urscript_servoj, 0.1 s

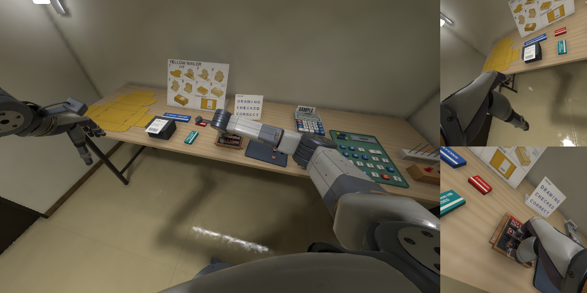R joints 63 30 -71 85 -150 86 -99, 660 -184 43, 0 0 -100, 87 -49 0, 6, tips 16 32 125, 16 61 126, 7 45 63, -10 43 56, -22 42 51. L joints 65 57 -42 121 61 -97 49, 518 260 257, 0 0 -100, -100 0 0, 96, tips 15 12 123, 21 -106 124, 4 -106 125, -13 -107 122, -28 -104 102. Torso joints 641. Base. Camera 127 -21 573, 66 -18 -73, -26 -96 0
servoj([1.1078, 0.5285, -1.2420, 1.4846, -2.6116, 1.5019, -1.7363]) # right
rq_move(238) # right
set_thumb([0.016, 0.032, 0.125]) # right
set_index([0.016, 0.061, 0.126]) # right
set_middle([0.007, 0.045, 0.063]) # right
set_ring([-0.010, 0.043, 0.056]) # right
set_little([-0.022, 0.042, 0.051]) # right
servoj([1.1353, 0.9964, -0.7293, 2.1188, 1.0612, -1.6989, 0.8519]) # left
rq_move(0) # left
set_thumb([0.015, 0.012, 0.123]) # left
set_index([0.021, -0.106, 0.124]) # left
set_middle([0.004, -0.106, 0.125]) # left
set_ring([-0.013, -0.107, 0.122]) # left
set_little([-0.028, -0.104, 0.102]) # left
set_torso([0.641])
set_base([0.000, 0.000, 0.0000])

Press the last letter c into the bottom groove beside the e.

rq_move(225) # right
set_thumb([0.016, 0.028, 0.125]) # right
set_index([0.016, 0.065, 0.126]) # right
set_ring([-0.010, 0.044, 0.056]) # right
set_little([-0.021, 0.042, 0.051]) # right
set_base([0.000, 0.000, -0.0001])
